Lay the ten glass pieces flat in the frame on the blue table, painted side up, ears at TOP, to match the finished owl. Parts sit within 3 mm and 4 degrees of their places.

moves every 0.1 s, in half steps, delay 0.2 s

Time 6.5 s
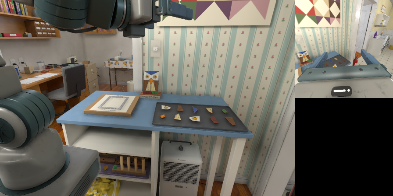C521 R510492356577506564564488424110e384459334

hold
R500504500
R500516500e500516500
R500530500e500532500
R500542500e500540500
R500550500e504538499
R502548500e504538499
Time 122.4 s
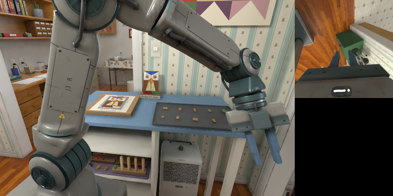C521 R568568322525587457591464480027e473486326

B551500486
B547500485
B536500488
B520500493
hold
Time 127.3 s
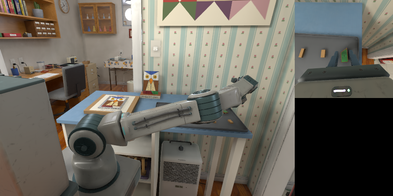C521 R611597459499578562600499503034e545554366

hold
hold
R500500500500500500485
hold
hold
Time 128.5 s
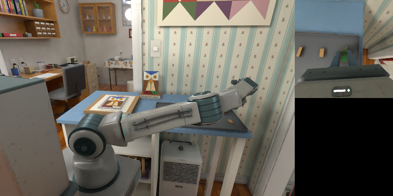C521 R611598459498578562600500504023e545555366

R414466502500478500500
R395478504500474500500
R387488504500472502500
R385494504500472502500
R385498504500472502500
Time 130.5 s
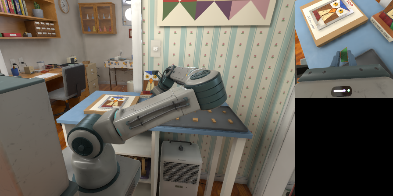C521 R495590463448579531551499586023e538536358

R389500505500472502500e493496560
R389500503500474500500
R389504503500474500500
R393508502500474500500
R412514502500478500500
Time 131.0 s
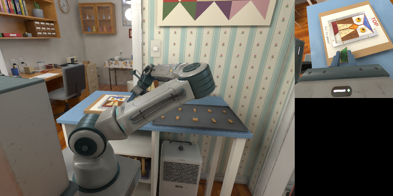C521 R468590464442579519530500595023e537534371

R434520500502482500500
R463522500502488502500
R485520501
R496510499500498500500
hold
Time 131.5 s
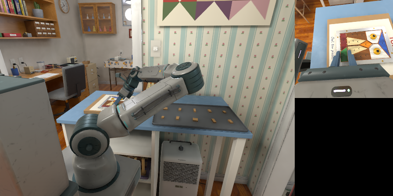C521 R450595464439579509514500599023e534536386

R500500500
hold
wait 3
R500502502498502502500
R500506502496502501500
R500508502
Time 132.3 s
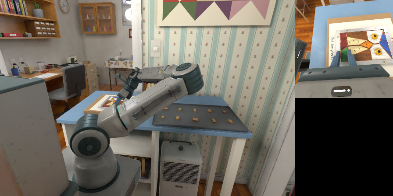C521 R449596464439579509514500599023e534536387

R500506500498500500500
hold
hold
R500500500
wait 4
R500500500500500500510
R500500500500500500504
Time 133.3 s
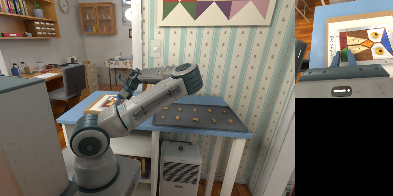C521 R449597464439579507514502599023e534537388

hold
hold
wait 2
R500490500
R500476500
R500458502
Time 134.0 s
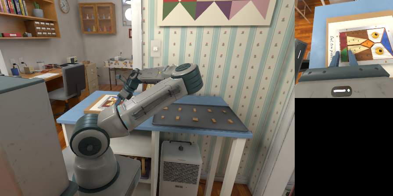C521 R449597464439579507514502599027e534537388

R501442504502500500540e501498494
R502430511502500498540e498496500
R506426522500500498540e490486510
R505438544500500500540e482484529
R505458562502500500531
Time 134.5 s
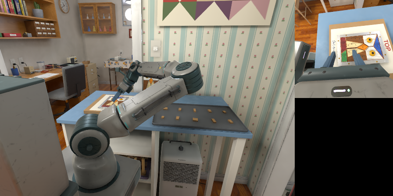C521 R450585466440579508514501599067e533535387

R507482563
R505496552
R505500536
R503500523
R502500511
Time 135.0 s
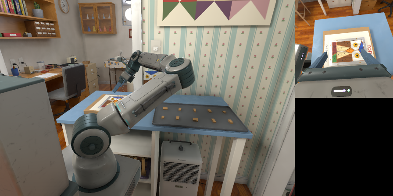C521 R451575480440579508514500599110e528534398

hold
hold
hold
hold
hold
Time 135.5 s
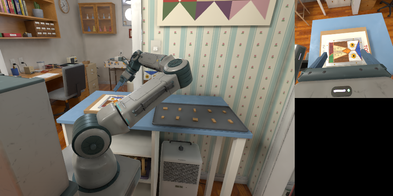C521 R452575482440579509514500599110e527535399

hold
hold
hold
hold
hold
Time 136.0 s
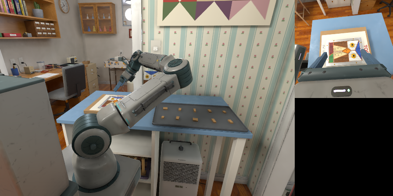C521 R452575482440579509514500599110e528535399

done
